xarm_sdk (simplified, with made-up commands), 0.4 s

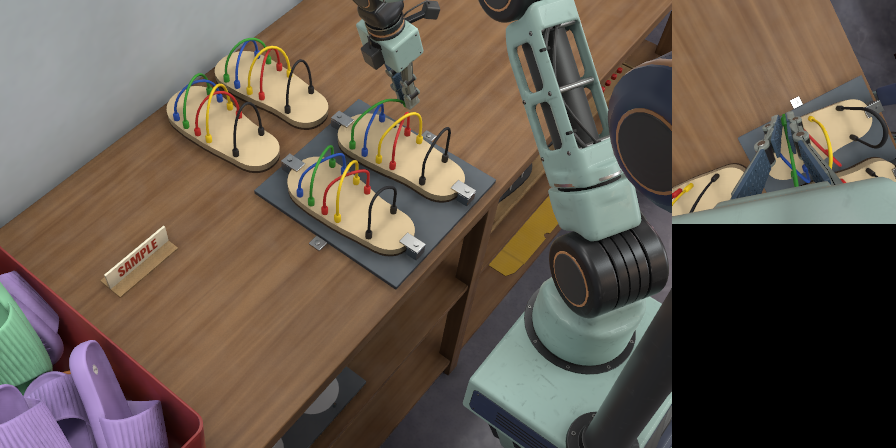R 521 -272 98, -14 -24 -96, -97 21 9, 10. Base. Camera -82 661 1191, 38 -46 -80, -77 -64 0
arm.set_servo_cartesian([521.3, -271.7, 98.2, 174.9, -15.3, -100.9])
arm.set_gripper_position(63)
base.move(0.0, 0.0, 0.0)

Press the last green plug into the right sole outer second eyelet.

arm.set_servo_cartesian([524.8, -269.5, 82.2, 178.6, 23.0, -89.7])
arm.set_gripper_position(0)
base.move(0.0, -0.1, 0.0)
